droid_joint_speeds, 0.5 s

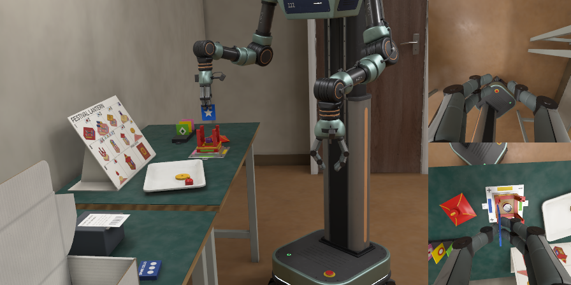R joints -2 14 108 16 -103 -36, 416 -289 196, 4 4 -100, 75 65 6, 0, tips 0 -8 145, 12 7 146, -12 7 147. L joints 10 21 72 20 -83 126, 461 395 94, 1 0 -100, 68 -74 0, 26, tips 0 22 146, 12 -20 146, -12 -20 146. Torso joints 917. Base. Camera 1592 1356 583, -57 -78 -26, -80 60 -7

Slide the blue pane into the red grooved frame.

[-0.01, -0.03, -0.04, -0.03, 0.05, -0.02, 1.00, 0.000, 0.000, 0.000, 0.000, 0.000, 0.000, 0.000, 0.000, 0.000, 0.00, 0.00, 0.00, 0.00, 0.00, 0.00, 0.79, 0.000, 0.000, 0.000, 0.000, 0.000, 0.000, 0.000, 0.000, 0.000, 0.000, 0.000, 0.000, 0.000]
